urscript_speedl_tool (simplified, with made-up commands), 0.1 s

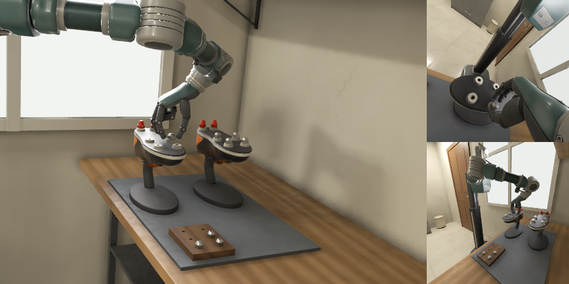R -79 332 1346, 1 100 1, -98 1 -19, 26, tips 15 26 125, 24 67 125, 6 68 125, -10 41 63, -22 40 58. Base. Camera 533, 2 25 97, 100 -10 0

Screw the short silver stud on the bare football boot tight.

speedl(in_tool([-0.001, 0.004, 0.007, 0.00, -0.04, -1.94]), a=5)
rq_move(185)
set_thumb([0.000, 0.000, 0.000])
set_index([0.000, 0.000, 0.000])
set_middle([0.000, 0.000, 0.000])
set_ring([0.000, 0.000, 0.000])
set_little([0.000, 0.000, 0.000])
set_base([0.000, 0.000, 0.00])
